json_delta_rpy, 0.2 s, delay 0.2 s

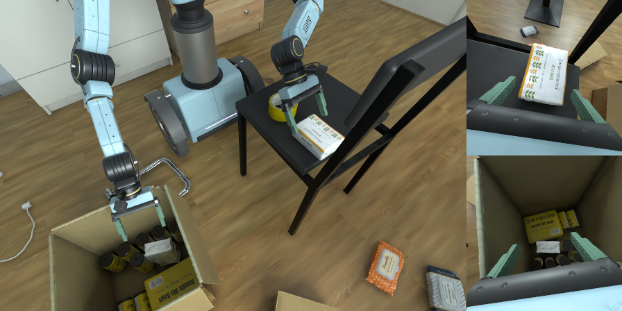R 527 -503 358, 54 -18 -82, -17 -98 10, 102. L 587 69 522, 63 1 -77, 1 -100 -1, 110. Camera 892 -386 1059, -50 29 -81, 56 83 -5

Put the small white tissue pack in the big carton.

{"right": {"position": {"x": -2.5, "y": 6.1, "z": 43.3}, "rotation": {"roll": 1.3, "pitch": -0.6, "yaw": 1.1}}, "left": {"position": {"x": 9.3, "y": -0.1, "z": -11.4}}}
